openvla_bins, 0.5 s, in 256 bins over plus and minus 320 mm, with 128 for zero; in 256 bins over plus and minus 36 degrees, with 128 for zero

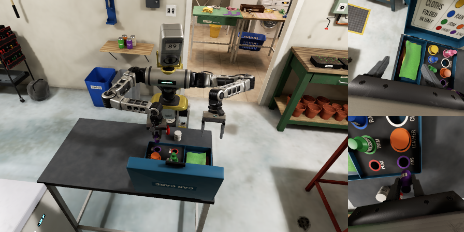R -102 120 1270, -3 76 65, -100 -2 -3, 29. L 194 100 1092, -8 98 17, -99 -9 5, 85. Base. Camera 1040, 4 -76 -65

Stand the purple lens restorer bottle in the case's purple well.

128 137 126 128 128 128 60 139 123 120 105 126 130 209 128 128 128
